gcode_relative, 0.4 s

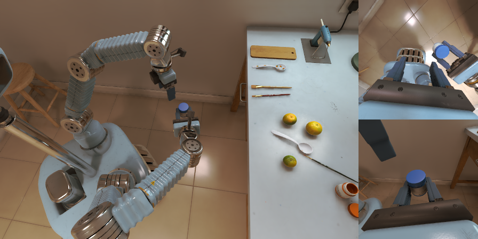R 454 -147 19, 47 81 -35, 87 -50 0, 40. L 431 -73 101, 0 0 -100, -8 -100 0, 63. Camera 218 -514 704, 25 44 -86, 81 -59 -6

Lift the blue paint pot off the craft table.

T1 G91 G1 X-2.0 Y46.3 Z-2.4 A-0.2 B-0.2 C14.1 S30.3
T2 G91 G1 X14.0 Y-5.4 Z-10.3 A0.2 B-0.2 C-21.8 S59.0
